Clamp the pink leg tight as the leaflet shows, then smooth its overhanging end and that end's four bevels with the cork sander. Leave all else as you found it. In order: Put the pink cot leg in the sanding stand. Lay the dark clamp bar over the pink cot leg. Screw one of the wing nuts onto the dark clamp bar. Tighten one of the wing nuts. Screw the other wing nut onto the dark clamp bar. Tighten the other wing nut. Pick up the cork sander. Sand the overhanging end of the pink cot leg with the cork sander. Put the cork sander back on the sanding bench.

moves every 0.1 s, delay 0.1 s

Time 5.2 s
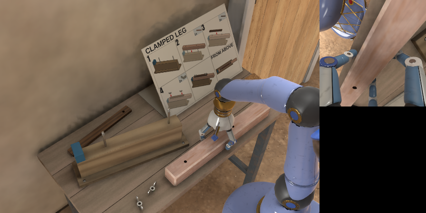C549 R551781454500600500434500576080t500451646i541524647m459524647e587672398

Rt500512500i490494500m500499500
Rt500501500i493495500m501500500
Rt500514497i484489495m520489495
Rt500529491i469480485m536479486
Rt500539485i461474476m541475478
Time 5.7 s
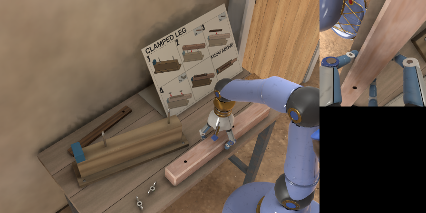C549 R551781454500600500435500576058t500455646i525521644m474521644e587672398

Rt500540485i472475482m527476484
Rt500546481i482473487m516474488
Rt500543483i492473492m508474492
Ri494472492m506473492
Rt500541485i496472492m503473493
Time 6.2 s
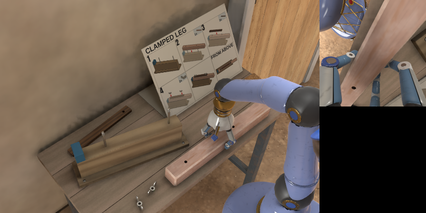C549 R550781454501600500434501576044t500455646i511519641m488519641e587672398

Rt500538487i500473494m499473495
R501497499t500537487i503473495m497474495
R501493499t500536488i505473496m495474496e501493499
R500486500i507473496m493474496e500486499
R500481500t500539487i506473495m493474495e500481500
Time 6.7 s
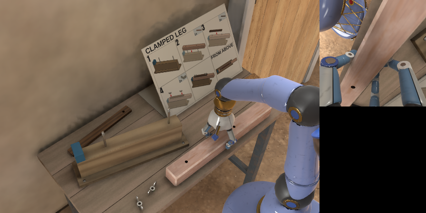C549 R551778454500600500434500576044t500452647i512517641m486517642e587669398

R500475500t500542485i505472494m495473494e503479499
R500471500t500543484i503471493m496472493e505478498
R500471500t500544484i502471493m497471493e504479498
R500475500e502479499
R500478500e500479500
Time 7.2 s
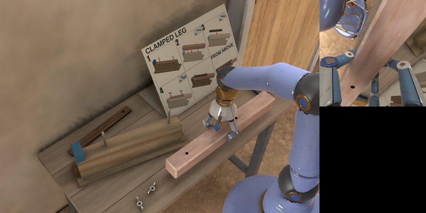C549 R551765454500600500435500576044t500452647i511517642m486517642e589658398

R500476500e501479499
R500476500i504471493m496472493e501479499
R500477500e501479499
R500479500e500480500
R500479500e500480500
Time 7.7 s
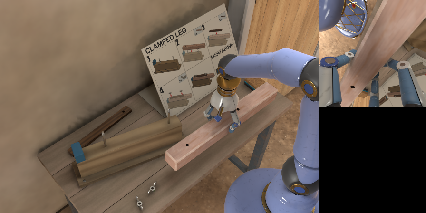C549 R550754454500600500434500576044t500452647i511517642m486517642e589646398

R501478500t500543485i505471494m495472494e501479499
R501478500e500480499
R500477500e501480499
R500478500e501480500
R500478500t500542485i506472494m494473495e501479500
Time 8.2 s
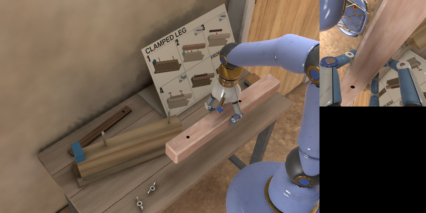C549 R551743454500600500435500576044t500452647i511517642m486517642e589636398

R500478499e500479499
R500478500e500479499
R500478500e500480500
R501477500e501480499
R500477499e501480499
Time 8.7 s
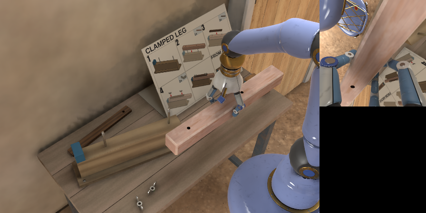C549 R551732454500600500434500576044t500452647i511517642m486516643e589624397

R500479500t500541485i507473495m493474495e500480500
R500480500e499480501
R501482500e498480501
R501486500e497483501
R500491500e497491501
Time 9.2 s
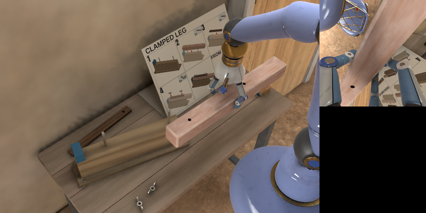C549 R551723454500600500434500576044t500451646i511517642m485516643e588614398

hold
hold
hold
B503507500
B509521500
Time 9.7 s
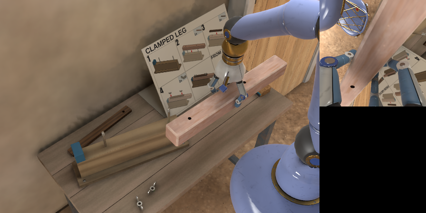C549 R550722454500600500434500576044t500451646i511517642m485516643e586613398

B515534500
Rt500543485i506473495m494474495 B519543500
B521547500
B519544500
B516537500
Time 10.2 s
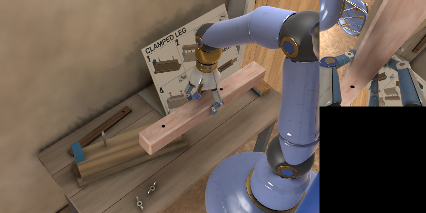C549 R527722445500600500434500576044t500451647i511517642m485516643e564613389

B510524501
hold
hold
hold
hold
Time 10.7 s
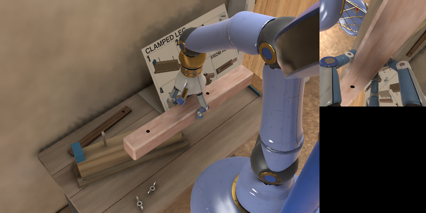C549 R521722443500600500434500575044t500451647i511517642m485516643e558613386

R495499501500501500500
R492500503500502500500
R484501505500504499500
R476503507499506499500
R470505510499507500500
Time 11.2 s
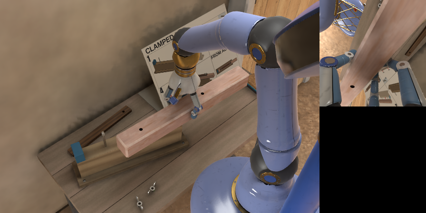C549 R514724444501600500439501579045t500451647i511516642m485516643e550615389

R467505511500508500500
R467505510500508500500t500542485i507473495
R469505509500507500500
R471504510501507500500
R474504509501507500500
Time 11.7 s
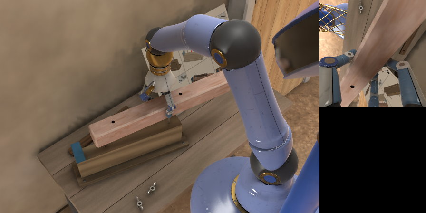C549 R496728450501600500451501587045t500451646i511516642m485516643e534621394

R481502506500505500500
R489500503
R496498502500501501500
R499497501
hold
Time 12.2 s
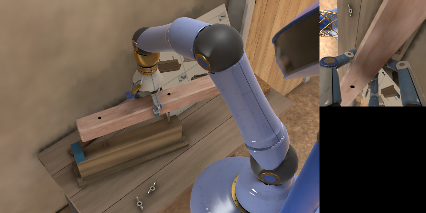C549 R490730452501600500455500590045t500451646i511516642m485516643e530624395

hold
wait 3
R501497499
hold
hold
hold
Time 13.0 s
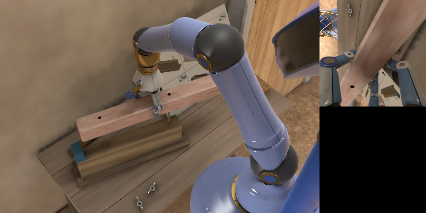C549 R490730452501600500455500589045t500451646i511516642m485516643e530624395

R500498500
R500500500
R501502500500500499500
R501503500
R500504500
R500503500500499500500
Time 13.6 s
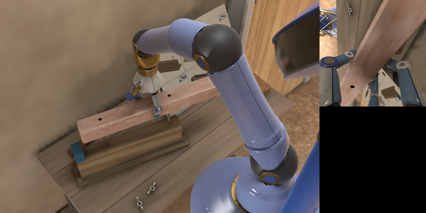C549 R490732452501600500455500589045t500451646i511516642m485516643e529625396

R500503500
R501503500
R501503500
R500502499
R500500499
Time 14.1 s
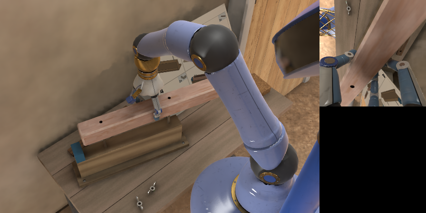C549 R490735452501600501455500589045t500451646i511516642m485516643e527626396

hold
hold
R501501500
R501506500
R501513500
R500519500
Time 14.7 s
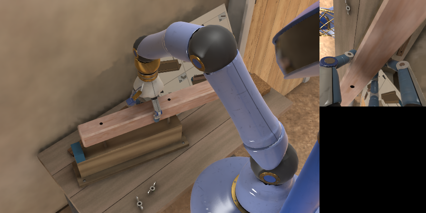C549 R491738452501600501454500589045t500451646i511516642m485516643e526627398

R500523500
R500525500
R501521500
R501515499
R501508499
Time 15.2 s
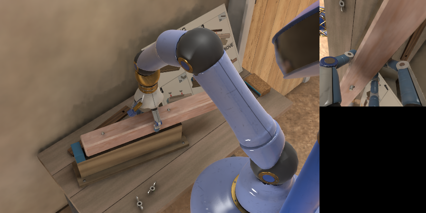C549 R490751452501600500455500589045t500451646i511516642m485516643e520632402

R500505500t500533491i505480497m497481497
R500501500t500511499i501495500m500496500
Rt500499500i501500500m499500500
Rt500499500i502501500m498501500
Rt500499500i503501500
Rt500499500i503501500m497501500
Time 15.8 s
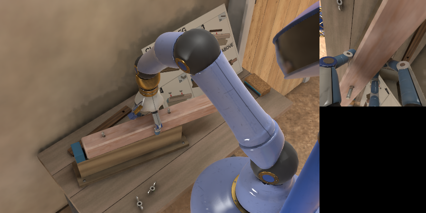C549 R490753452501600500454500589049t500448646i512518642m484518643e520633403

Rt500496500i509502502m491503501
Rt500489500i525507504m476509503
Rt500486500i533510504m471511503
Rt500487500i529510502m475510502
Rt500494500m485505501
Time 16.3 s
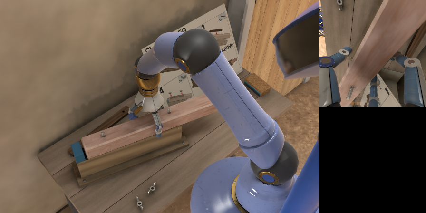C549 R490753452501600500454500589098t500433647i544528647m455528647e520633403

Rt500499500i508503500m493502500
Rt500503500
R500499500t500504500
Rt500504500
R500499500t500504500
Rt500504500
Rt500504500
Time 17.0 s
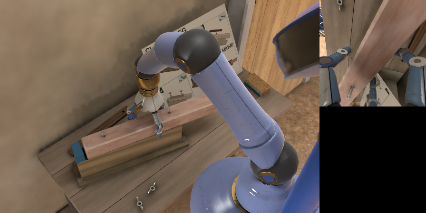C549 R490753452501600500454500589105t500438647i552530647m448530647e520633403

hold
R501499500t500501500
R501494500
R500488500
R498477500501500501500
R496467501503500502500t500503500i498498500m502498500e513486485
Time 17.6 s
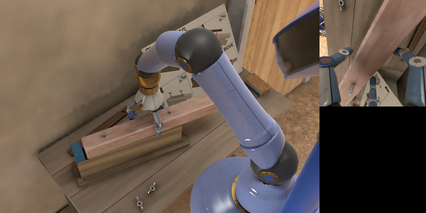C549 R490749452501600501455500589104t500440647i552530647m448530647e522630400

R492460502505498505500t500508500i493495500m507496500e518483482
R485458504506496508500t500511500i490494500m510494500
R474460508509494510500t500509500i490494500m510494500
R465466512511493511500t500506500i496497500m504497500
R456481514510491510500t500504500i496497500m504498500
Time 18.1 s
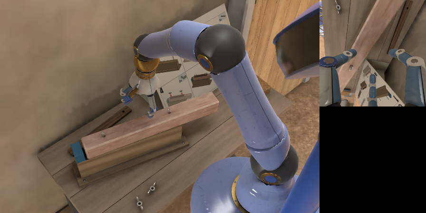C549 R481728455487598513450482585080t500451647i541524647m458524647e532623393

R453498516507490507500t500504500i496498500m504498500
R453517516504491503500i495498500m505498500
R456532515501491499500t500514497i483490496m517490496
R462543513498492495500t500503499i496498499m504498499
R467549512495493493500t500498501i504502501m496502501
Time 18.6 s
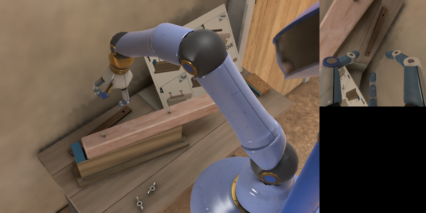C549 R456734463479596517437474573056t500462645i530517645m470518645e515636402

R472553510494494491500
R477555509493495490500t500497501
R482552507493496491500
R487549505494497493500
R491542503496499496500
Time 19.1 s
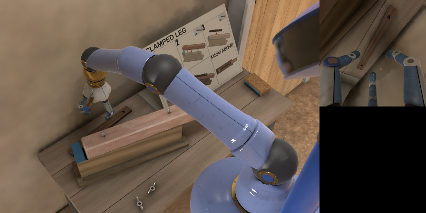C549 R443762467496600503428495569070t500457647i537521647m463522647e499668415

R495536502497499497500
R498524501
R500514500
R500506500
hold
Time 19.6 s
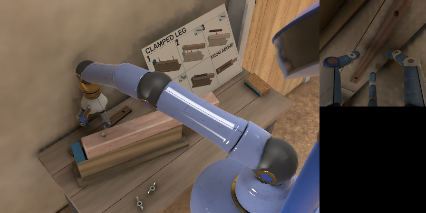C549 R442776467501600500427501568070t500457647i537521647m463522647e497680419

hold
hold
R500500499
R500502499
R500504499
R499505500
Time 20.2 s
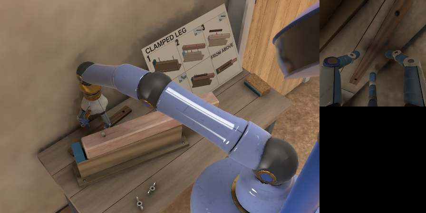C549 R442777467500600500427500568070t500457647i537521647m463522647e497681419

R499505500500499500500
R500506499
R500506499
R500505500
R500505500
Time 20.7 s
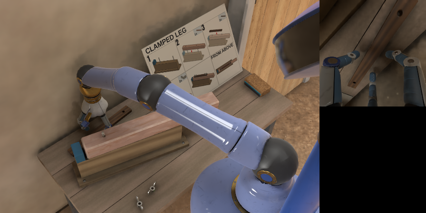C549 R441780467500600500426500567070t500457647i537521647m463522647e497683419

R500505500
R500505500
R500505500
R500505500
R500505500
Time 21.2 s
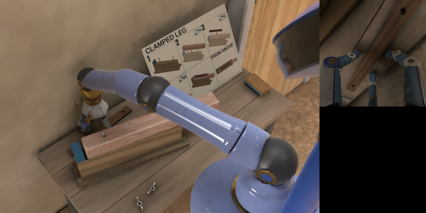C549 R441783467500600500426500567070t500457647i537521647m463522647e497685419

R501504500
R501503500
R500500500
hold
hold
hold
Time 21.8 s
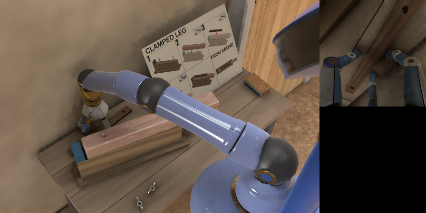C549 R441784467500600500426500567070t500457647i537521647m463522647e497686420

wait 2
Rt500503500i498499500m502499500
Rt500508500i493496500m507496500
Rt500512500i489494500m511494500
Rt500513500i489494500m511494500
Rt500511500i489494500m511494500
Rt500504499i495497499m504497499
Rt500507497i492494496m508495497
